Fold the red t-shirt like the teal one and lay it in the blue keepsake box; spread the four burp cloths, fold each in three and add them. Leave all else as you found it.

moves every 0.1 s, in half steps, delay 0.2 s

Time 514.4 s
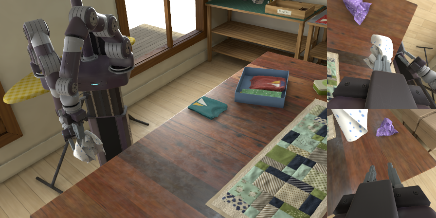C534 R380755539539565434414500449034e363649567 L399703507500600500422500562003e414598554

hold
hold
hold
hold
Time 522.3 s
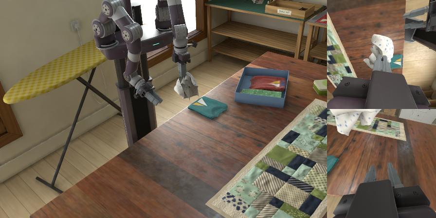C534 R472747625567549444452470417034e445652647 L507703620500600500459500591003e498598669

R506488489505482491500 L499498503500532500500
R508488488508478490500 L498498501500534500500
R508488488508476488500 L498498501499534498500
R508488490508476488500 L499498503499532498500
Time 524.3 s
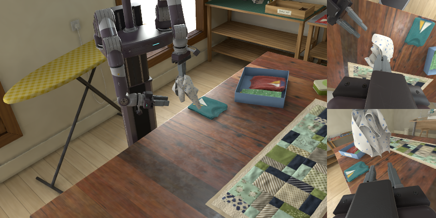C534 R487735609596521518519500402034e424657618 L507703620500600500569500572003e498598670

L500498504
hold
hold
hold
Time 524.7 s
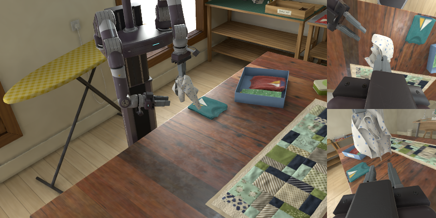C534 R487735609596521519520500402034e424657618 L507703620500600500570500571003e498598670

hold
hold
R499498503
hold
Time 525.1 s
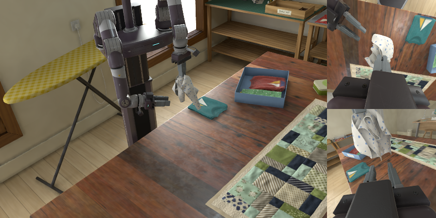C534 R487735609596521519519500402034e424657618 L507703620500600500570500571003e498598670

hold
hold
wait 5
R516498506499498498496
R534500511501496497494
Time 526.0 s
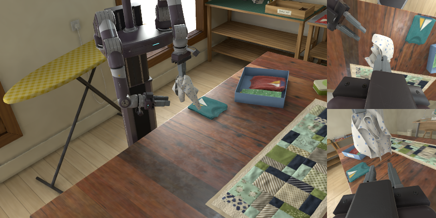C534 R487735609596521519519500402034e424657618 L507703620500600500570500571003e498598670

R543502513501496497500
R541502512500496496500
R535500510498496496500
R532502512501496497500
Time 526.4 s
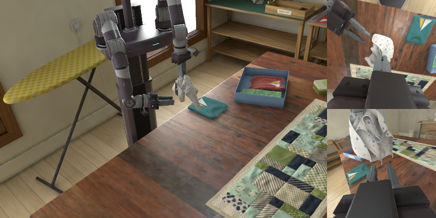C534 R495735611596518522522500403028e429659619 L507703620500600500570500571003e498598670

R533502509 L499498503
R532504512500498500497
R531502510
R530502508500500500496
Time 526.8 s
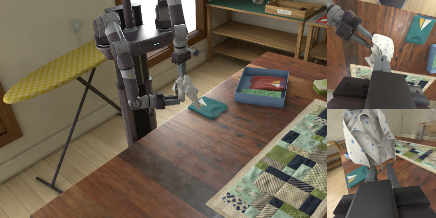C534 R502736613595517525525500403028e434662621 L507703620500600500570500571003e498598670

R523502507
R517502508
hold
hold
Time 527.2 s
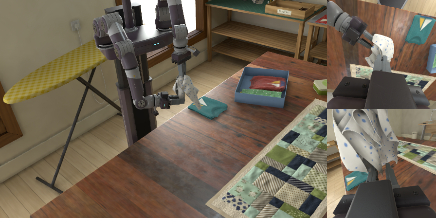C534 R507737614595517525525501403024e438663622 L507703620500600500570500571003e498598670

hold
R499498503500500500488
hold
R501498502
hold
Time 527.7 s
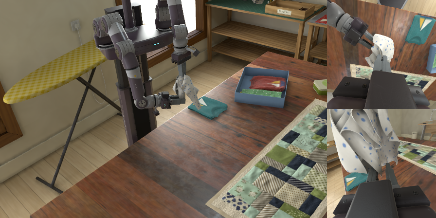C534 R507737614595517525525501403019e438663622 L507703620500600500570500571003e498598670

R499498503497500499488
R499498503
R499498503500500500500
hold
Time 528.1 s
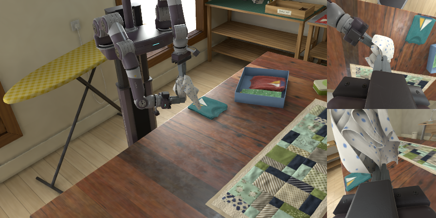C534 R507737614595517525525500403004e438663622 L507703620500600500570500571003e498598670

hold
hold
hold
hold
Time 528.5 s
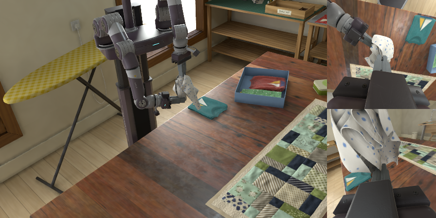C534 R507737614595517525525500403004e438663622 L507703620500600500570500571003e498598670

hold
hold
hold
hold
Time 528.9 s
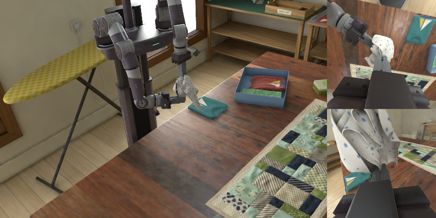C534 R507737614595517525525500403004e438663622 L507703620500600500570500571003e498598670

hold
hold
hold
hold
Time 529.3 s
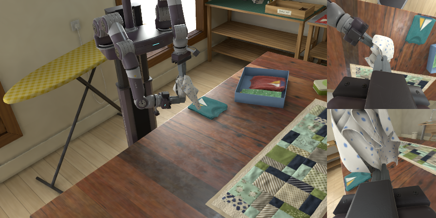C534 R507737614595517525525500403004e438663622 L507703620500600500570500571003e498598670

hold
hold
hold
hold
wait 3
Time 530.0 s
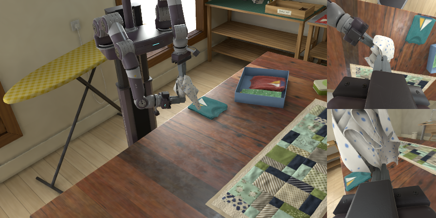C534 R507737614595517525525500403004e438663622 L507703620500600500570500571003e498598669

hold
hold
hold
hold
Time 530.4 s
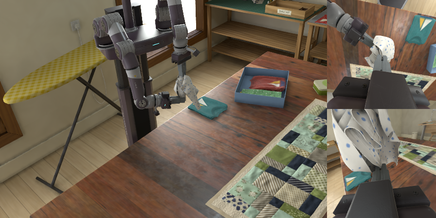C534 R507737614595517525525500403004e438663622 L507703620500600500570500571003e498598669

hold
hold
hold
hold
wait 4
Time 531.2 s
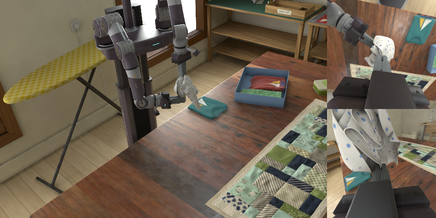C534 R507737614595517525525500403004e438663622 L507703620500600500570500571003e498598669

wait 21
R496494500495510509500 L504504505500496500500
R492492497490520517500 L510510507500490500500
R488490497487522521500 L512512508500488500500
R488490497488522523500 L512512508500488500500
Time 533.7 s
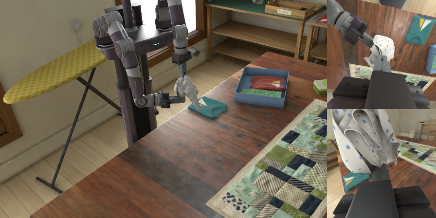C534 R506737613596524517518498402004e438657623 L508705620500600500568500573003e498599669

R487488495488522523500 L511512506500488500500
R487488495488522523500 L511512506499488498500
R487490495488522523500 L513512505499488498500
R486488493487522521500 L512512508500486500500
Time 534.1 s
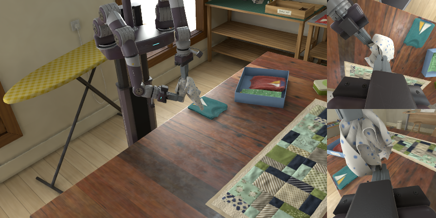C534 R504735612592540499503491400004e439645628 L511707621500600500561500579003e500600668

R484488494487522521500 L512512508498486501500
R485488496488524523500 L511512506498488501500
R485488496486524524500 L511512506500488500500
R484488494488522523500 L511512506499488498500
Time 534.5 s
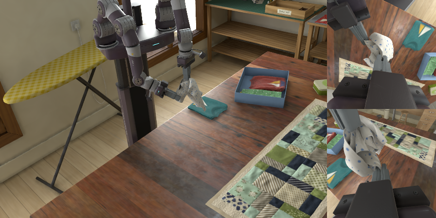C534 R500733610583553481489481402004e441635635 L513710622500600500553500585003e502602668

R482488495488522523500 L511512506499488498500
R482488495487524521500 L511512506500488500500
R482486495487524521500 L511512506500488500500
R483486497490522522500 L511512506500486500517
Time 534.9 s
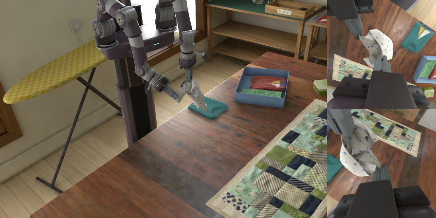C534 R497730609569563463478470407004e444627643 L516713623500600500546500589003e504604667

R487488499497516519500 L509508505500484500500
R493490499506510513500 L503504503500484500520
R495490498510506508500 L501500502500482500500
R492488497512506508500 L500500504500480500500
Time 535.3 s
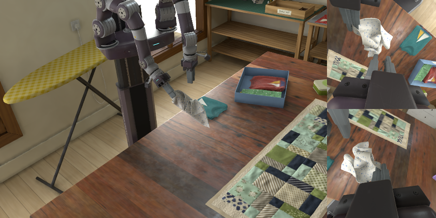C534 R494728608555570454471465411004e445622648 L518715624500600500536500593040e505605666

R492486497514506507500 L501500506499478498500
R491486500515506509500 L500500511497476499500
R491484500513506510500 L503500516493474499500
R490480498513508510500 L503500521490472498500
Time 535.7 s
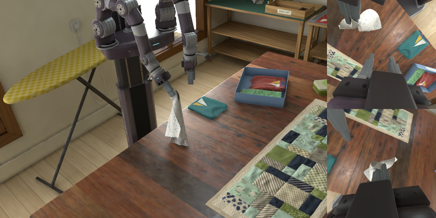C534 R493726607549577459469472409004e444617648 L518716625500600499520501598040e505605667

R489478496513508510500 L502500523490472498500
R488478497513508510500 L501500526488470499500
R485476496513508510500 L502500528486468498500
R486476498513510510500 L500500529486470498500
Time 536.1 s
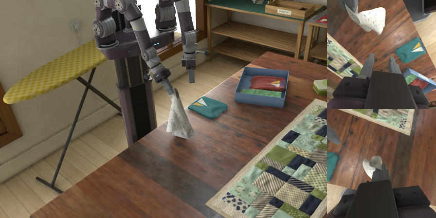C534 R491722606541584465466478409004e442612648 L519716629502600492499508600040e506602670

R486478498514510511500 L496500530485470500500
R486478498513508510500 L494500527483470501500
R485478496513508510500 L492502526483470501500
R483480497513510510500 L488504523485470500500
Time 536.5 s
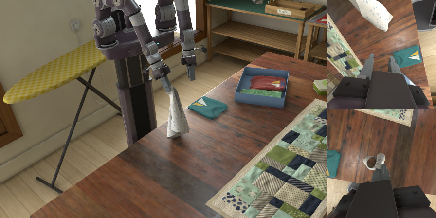C534 R488718605533590471461484409004e441607648 L519717635506598481477520595040e505599675

R482480495513512510500e497492497 L485508520486472502500e495498498
R480480496513512510500 L480512518485474505497
R479480496513512510500 L474518516483474506500
R474480496513512510500 L471522518481474506500
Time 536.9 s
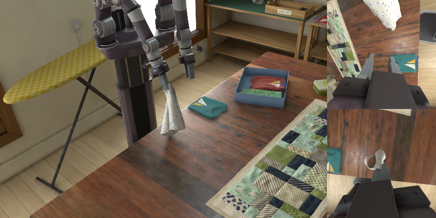C534 R485714604524594477455490411004e439604648 L516719639509596472458529586037e504598675

R474480496514512511500 L468526521482474508500
R474480496514512511500 L465530520480476509500
R474482496511514510500 L464534518479476512500
R474484496511514510500 L463538516480476513497
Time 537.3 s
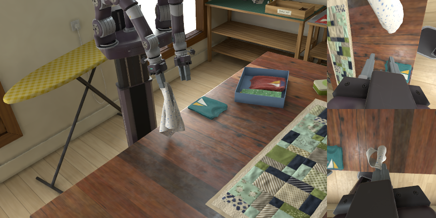C534 R480710603515598485448495415004e438602646 L510725642510591461441537571037e501603673

R477484497510512508500 L463538515481478515500
R480486500510512508500 L463538515481480515500
R487486499510510507500e500502496 L464536512480480518500e484566459
R491490500507508506500e499506494 L467534510480480518500
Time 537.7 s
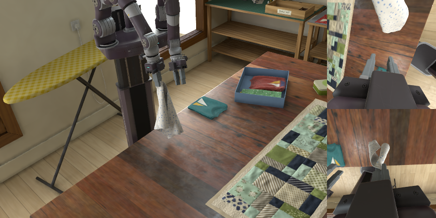C534 R475706602508599492440498420004e437601645 L502733645509586450426539555034e498615667

R496492500506508504500e504504494 L468532506482480519500
R497494503506506504500e506500493 L469530503483482521500
R499492503503506503500 L465530500482482523500
R499492503503506503500 L464532498483484525500
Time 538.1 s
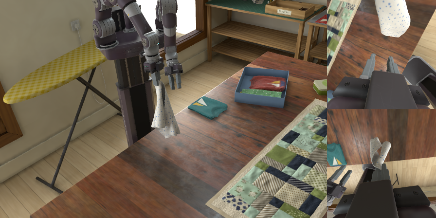C534 R474705602504600496436499423004e437601644 L495740645506580440414535537034e493628662

R501492502503506503500 L463532495485484526500
R499494503503506503500 L461532491485486526500
R499496503503504503500 L459532488486486528500
R499496503503504501500 L460532485486486528500
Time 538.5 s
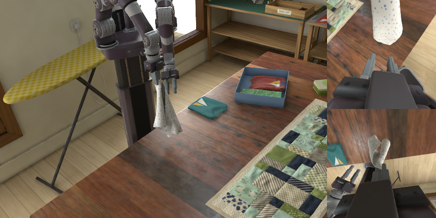C534 R474704602501600499433500426004e438602643 L488747644500573431405521523034e487641660

L460532483487488530500
R499496503500502500500 L462530484488490527500
L476518491495494518500
R501498502 L491504500499498507500
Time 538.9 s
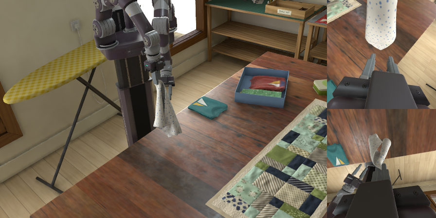C534 R474703602501600500431500427004e438602643 L480753640493566425401505513034e483650660

hold
hold
hold
hold
